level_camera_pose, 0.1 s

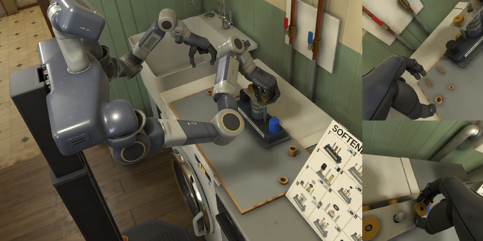R 191 815 1046, 0 100 0, 93 0 -37, 25, tips 13 27 125, 24 67 125, 7 67 125, -9 40 62, -21 40 56. L -23 775 1280, 0 100 0, -99 0 -12, 60, tips 15 -9 124, 24 -84 125, 7 -85 126, -10 -40 66, -21 -40 59. Base. Camera 1839, -9 64 76, 99 15 0
R548704511500600500593500463025t500500500i500500500m500500500r500500500l500500500 L494694570500600500401500488060t500500500i500500500m500500500r500500500l500500500 B500500500

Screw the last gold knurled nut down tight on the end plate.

R548704511500600500600500505029t501499500i500503500m500502500 Lm500501500l499500500
